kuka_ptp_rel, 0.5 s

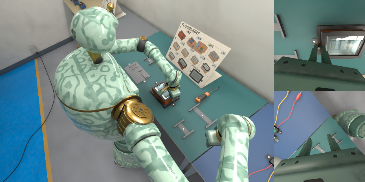R joints 60 99 -63 129 117 -95 3, 307 -429 190, 0 0 -100, -84 54 0, 52. L joints 79 -1 -99 91 102 -99 -68, 361 -78 71, 1 0 -100, 23 97 0, 14. Torso joints 347. Base. Camera 36 -443 855, 17 57 -81, 84 -51 -18

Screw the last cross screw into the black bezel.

R: PTP_REL {A1 0.10, A2 0.12, A3 0.13, A4 0.06, A5 0.23, A6 -0.14, A7 0.00}
L: PTP_REL {A1 3.64, A2 -0.50, A3 -3.54, A4 0.31, A5 1.27, A6 4.98, A7 63.55}
SET_torso({t1 -1.1})
